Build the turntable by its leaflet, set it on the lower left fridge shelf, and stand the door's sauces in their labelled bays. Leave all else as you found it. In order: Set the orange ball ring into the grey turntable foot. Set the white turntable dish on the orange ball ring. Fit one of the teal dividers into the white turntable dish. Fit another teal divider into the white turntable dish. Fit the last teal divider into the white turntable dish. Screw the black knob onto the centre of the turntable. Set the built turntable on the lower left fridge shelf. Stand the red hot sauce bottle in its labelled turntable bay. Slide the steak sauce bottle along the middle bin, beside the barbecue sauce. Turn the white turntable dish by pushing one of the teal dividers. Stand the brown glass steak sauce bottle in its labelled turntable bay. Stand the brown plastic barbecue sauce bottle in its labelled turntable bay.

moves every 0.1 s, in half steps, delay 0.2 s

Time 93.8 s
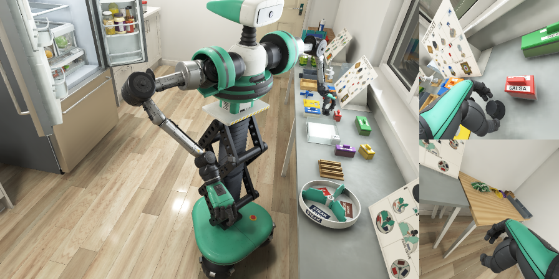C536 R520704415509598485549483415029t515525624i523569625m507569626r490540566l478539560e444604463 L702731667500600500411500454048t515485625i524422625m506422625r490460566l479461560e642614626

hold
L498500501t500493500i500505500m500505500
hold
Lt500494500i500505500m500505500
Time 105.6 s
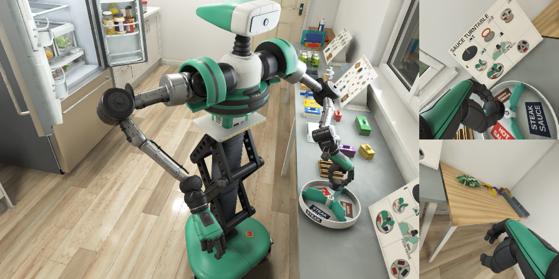C536 R509704384509598485549483414029t515525624i523569625m507569626r490540566l478539560e434604432 L633699456500600499406500535026t515474624i524432625m507433625r489457556l478458550e640644547

L499534498
L500526500
L500516500
L500510500
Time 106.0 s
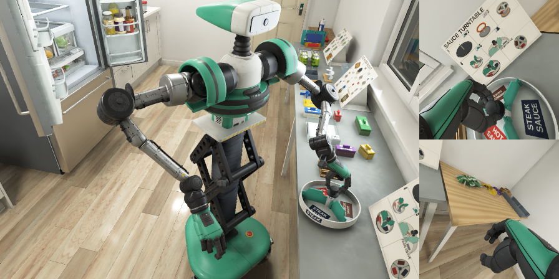C536 R509704384509598485549483414029t515525624i523569625m507569626r490540566l478539560e434604432 L632707455501600499406501535026t515474624i524432625m507433625r489457556l478458550e638648546

L500506500
L500504500
hold
hold
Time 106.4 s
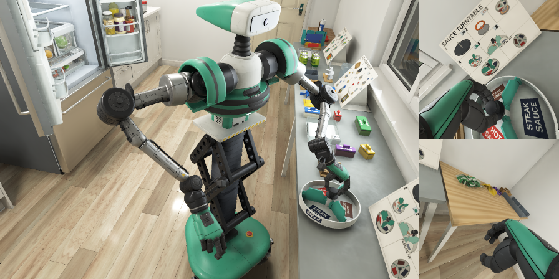C536 R509704384509598485549483414029t515525624i523569625m507569626r490540566l478539560e434604432 L632710455501600499406501535026t515474624i524432625m507433625r489457556l478458550e637649546

hold
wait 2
L500504500
L500510500500508500500
L502510499500548500500e519472531
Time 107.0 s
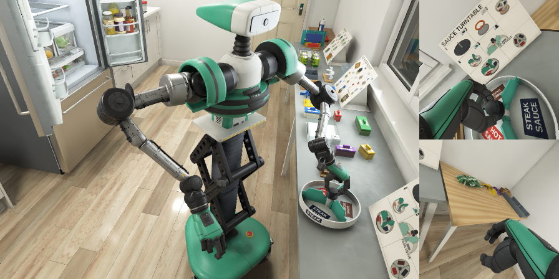C536 R509704384509598485549483414029t515525624i523569625m507569626r490540566l478539560e434604432 L632710455501600499406501535026t515474624i524432625m507433625r489457556l478458550e637649546

L503506498500592500500t502491498i499505499m499504498e531448559
L502504496498614501500t503489498m499504498
L499502496497614502500t503486497m500504498
L499502496497598502500t502484497i499505499m500504499e520446525
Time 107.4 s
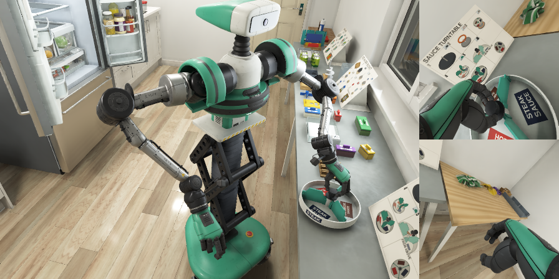C536 R509704384509598485549483414029t515525624i523569625m507569626r490540566l478539560e434604432 L633711455501600500431501572027t515475624i524433625m506434624r489457556l478458550e640644553

L498502494497582502500
L498502494498572501500t502485497e519454485
L497502492498568501500
L499500491498564501500
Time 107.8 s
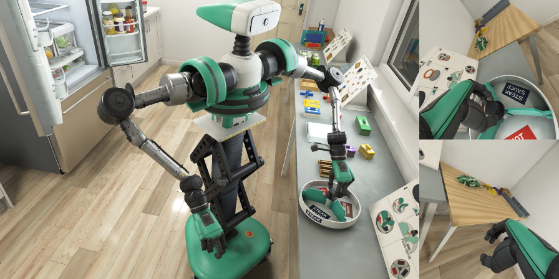C536 R509704384509598485549482414029t515525624i523569625m507569626r490540566l478539560e434604432 L633712456500600499492501600027t515476625i523434625m506434624r489457556l478458550e645632559

L499500491497562502500
L499500491497560502500
L497500492497568502500t499484496i500504499m500502499
L494500492498580501500e495522450
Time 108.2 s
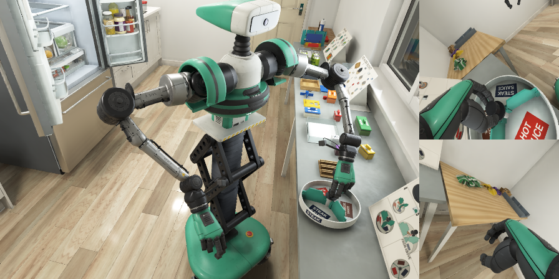C536 R509704384509598485549482414029t515525624i523569625m507569626r490540566l478539560e434604432 L633712456500600499537501593027t517476625i523434625m506435624r489457556l478458550e647627554

L493500490497590502500t498484496e493522432
L493500490497602502500t498484496e487522414
L492502491497612502500e479520395
L492502491498618501500e470512382
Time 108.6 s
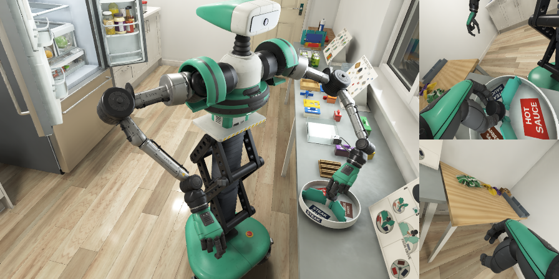C536 R509704384509598485549482414029t515525624i523569625m507569626r490540566l478539560e434604432 L633712455499600499583501556026t517476625i524434625m506435624r489457556l478458550e646630545

L489502491499618503500e461506379
L487502492499618503500t497485497e454502386
L487502495498620501500e453498399
L488502496498620501500e455492420
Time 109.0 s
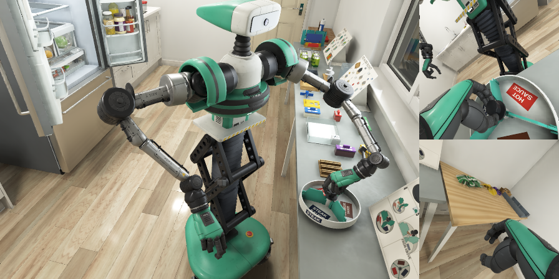C536 R509704384508598485549483414029t515525624i523569625m507569626r490540566l478539560e434604432 L633712455499600500597501475026t517475625i524433625m506435624r489457556l478458550e641633523

L488502496498612501500t496485496e465492442
L489502498501572502500e479494466
Lt495486496i498507498m501502500
hold
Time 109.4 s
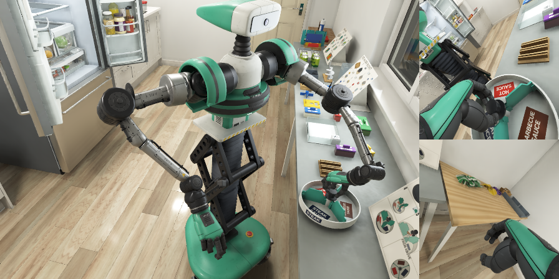C536 R509704384508598485549483414029t515525624i523569625m507569626r490540566l478539560e434604432 L633711455499600500549500413026t517474625i525432625m506435624r489457556l478458550e633631507

L492502498500502500500
hold
hold
hold
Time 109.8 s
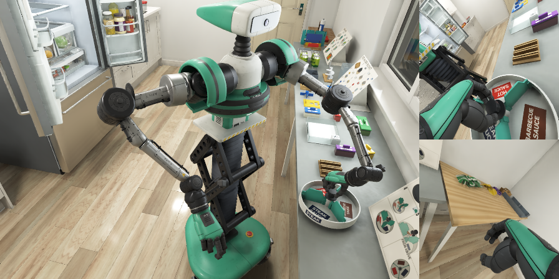C536 R509704384508598485549483414029t515525624i523569625m507569626r490540566l478539560e434604432 L633711455500600501544501410026t516474624i524432625m506434625r489457556l478458550e632631506

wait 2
L492500498t498492498i499505499m500502499
L492498498t500499500i500501500m500501500
Lt500501500i500499500m500499500
L492498498t500501500i500498500m500498500
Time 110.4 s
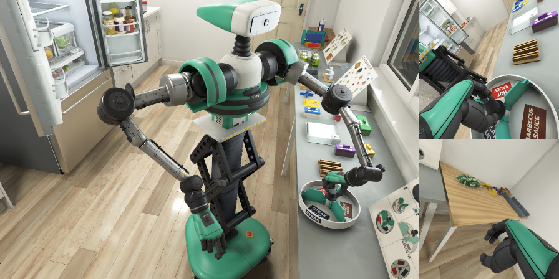C536 R509704384508598485549483414029t515525624i523569625m507569626r490540566l478539560e434604432 L632711455500600501544501410027t516474625i524432625m506434624r489457556l478458550e632631506

L494494499t499501500i500498500m500497500
L500490500500492500500t500502500i500497500m500497500
L502492499500454500500t499506499i500494500m500494500r500502502l500501502
L502494499501412502500t499505500i499496500m500494501r500501504l500501503
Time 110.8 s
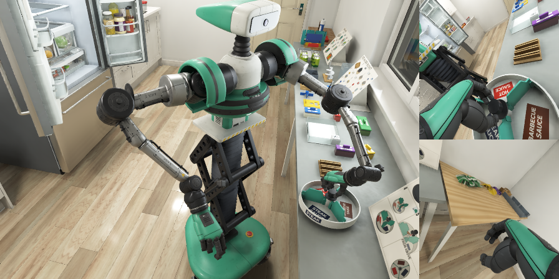C536 R509705384509598485549483414029t515525624i523569625m507569626r490540566l478539560e434604432 L631710455500600501544501410031t516476625i525429625m506432625r489457556l478458550e632630506

L504498499503390501500r501503505l501502506e532508561
L507498500502386499500t500501500r500501506l501501503
L504498499500384500500m500499500r500500504
L504498499500384500500r500499503l500500502e539500607
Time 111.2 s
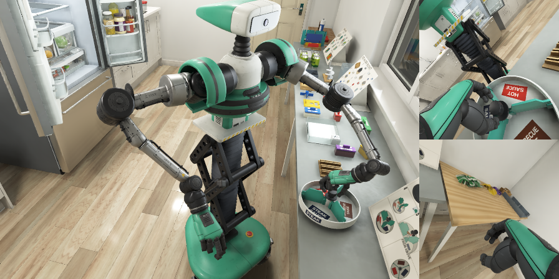C536 R509704384509598485549483414029t515525624i523569625m507569626r490540566l478539560e434604432 L631710454499600501589501454042t515482625i524425625m506425625r490460561l478460555e636632513

L506496501501386502500r500500502
L504498502500386500500r500500502
L504500502500388500500l500500502e518478601
L502498503500394500500r500500501
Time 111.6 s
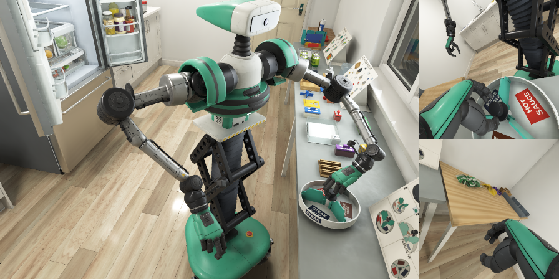C536 R509704384509598485549483414029t515525624i523569625m507569626r490540566l478539560e434604432 L632710454499600500594501535042t515482624i524425625m506425625r490459565l478460557e644632534

L501498502498410501500
L498500501498428501500
L500500500500438500500l501501501
L499500503500442500500
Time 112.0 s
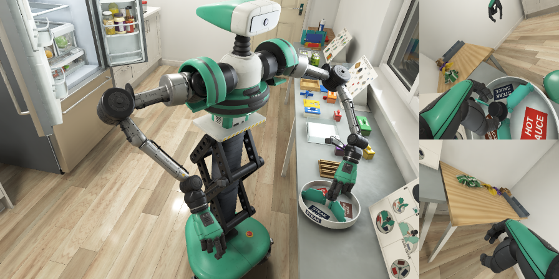C536 R509704384509598485549483414029t515525624i523569625m507569626r490540566l478539560e434604432 L633710455499600499547501588042t515482624i524425625m506425625r490459566l478460559e647627551

L499500503500442500500
L499500503500440500500
L501500502502438499500
L504500502501432497500
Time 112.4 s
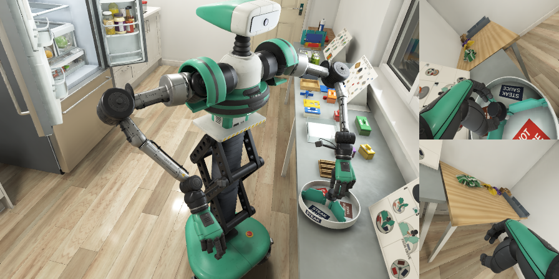C536 R509704384509598485549483414029t515525624i523569625m507569626r490540566l478539560e434604432 L632710455499600499506501600042t515482624i524425625m506425625r490460566l479461560e647625556

L503500501501414497500
L501500502501398497500
L499500503502388499500
L499500503502386499500
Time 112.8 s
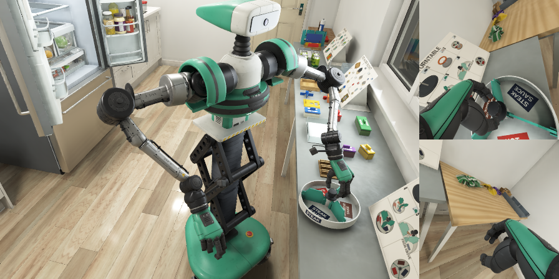C536 R509704384509598485549483414029t515525624i523569625m507569626r490540566l478539560e434604432 L633710455500600499451501587042t515482624i524425625m506425625r490460566l479461560e645632557

L498502501502386499500e469558415
L497504502503384498500
L496508501504384499500
L494512502504396499500e449544418
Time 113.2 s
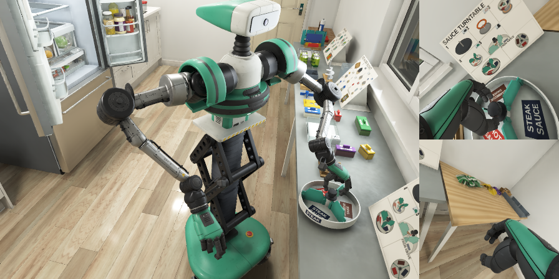C536 R509704384509598485549483414029t515525624i523569625m507569626r490540566l478539560e434604432 L633710455500600498403501523042t515482624i524425625m506425625r490460566l479461560e640644544

L494510502504438499500
L497504502502478499500
hold
hold
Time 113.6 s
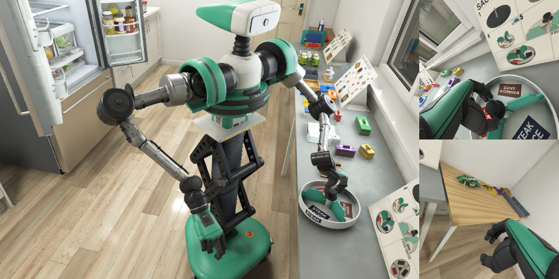C536 R509705383509598485549483414029t515525624i523569625m507569626r490540566l478539560e434604432 L632711455501600500407501464042t515482624i524425625m506425625r490460566l479461560e631653530

L500500500t500497500i500503500m500504500
Lt500495500i500504500m500505500
L499502498i500504500m500505500
Lt500496500i500504500m500505500
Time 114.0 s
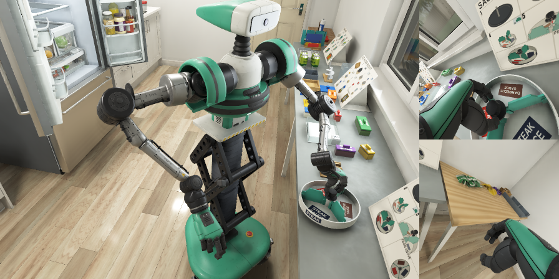C536 R509704384509598485549483414029t515525624i523569625m507569626r490540566l478539560e434604432 L632711456501600500407501464039t515480624i524426625m506427625r490460566l479461560e631653529

Lt500496500i500504500m500505500
Lt500501500i500504500m500505500
Li500504500m500505500
L500500500500508500500t500497500i500501500m500501500
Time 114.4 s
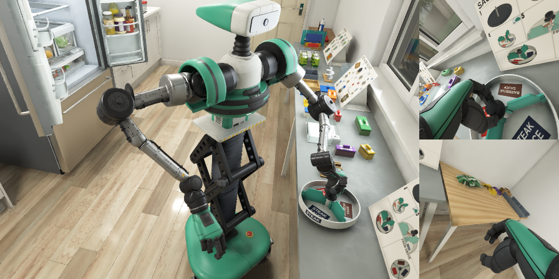C536 R509704384509598485549483414029t515525624i523569625m507569626r490540566l478539560e434604432 L632712456501600500407501464030t515477625i524431625m506433625r490460566l479461560e631653529

L502502499500546500500t500490498i499503499m500503498r500500499l500499499
L503502498500588500500t501486497i499505498m500505497r500500497l501500497
L504502499498610501500t501489498l501500497e550450580
L504500499498614501500t501488497r500500497l501500497
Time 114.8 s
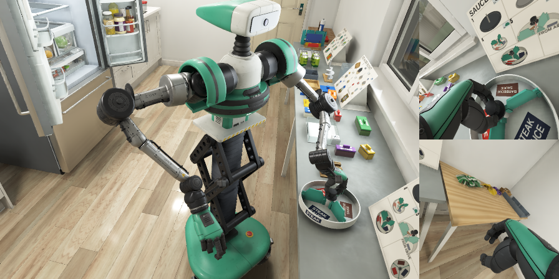C536 R509705384509598485549483414029t515525624i523569625m507569626r490540566l478539560e434604432 L632712455502600500401502486028t515476624i523433625m506435625r490460565l479461559e632652532

L503500498498614501500t501486497i500505499m500506498r500500497l500500497
L502500496498614501500i499506499r500500497e529442575
L502498496498612501500r500500497l500500498
L501498497499608503500r500499497l500499498
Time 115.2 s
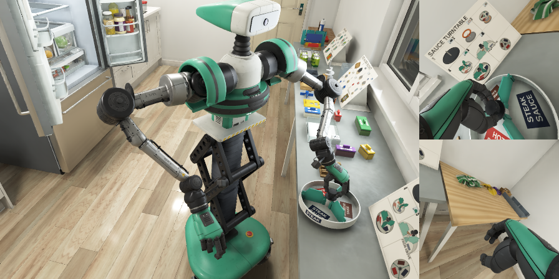C536 R509704384509598485549483414029t515525624i523569625m507569626r490540566l478539560e434604432 L632712455501600499423501564027t515476624i524433625m507435625r490460561l479461555e641642549

L499498496498590504500l500499498e516452516
L499498496497570502500
L498498494497560502500r500499498l500499499e515456483
L497498495497558502500
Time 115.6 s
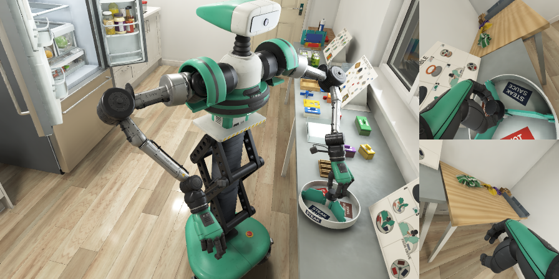C536 R509704384509598485549483414029t515525624i523569625m507569626r490540566l478539560e434604432 L633712455500600499485501599027t515476624i523433625m507435625r490459558l479460553e646631557

L498498494498556501500
L498498494498554501500t502485496r499499499l500499499
L498496494500552500500
L499496496500552500500e493532490
